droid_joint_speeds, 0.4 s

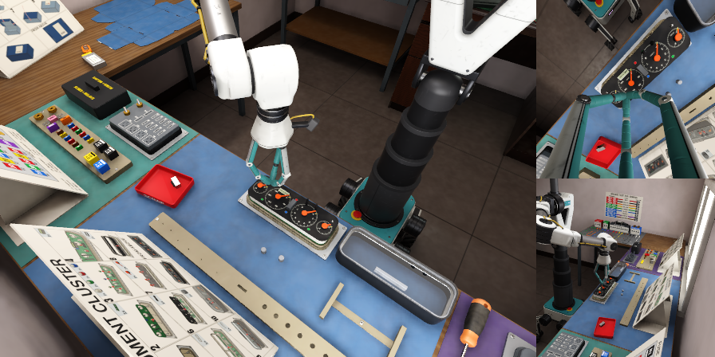R joints 88 55 -104 107 -97 75 -142, 453 -210 108, 0 0 -100, 97 25 0, 0, tips 0 -5 199, 6 3 200, -4 4 200. Torso joints 395. Base. Camera 811 62 684, -49 -38 -79, -62 78 0

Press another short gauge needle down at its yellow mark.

[-0.13, 0.05, -0.04, -0.09, -0.08, -0.15, -0.13, 1.00, 0.000, 0.000, 0.000, 0.000, 0.000, 0.000, 0.000, 0.000, 0.000, 0.000, 0.000, 0.000, 0.000]
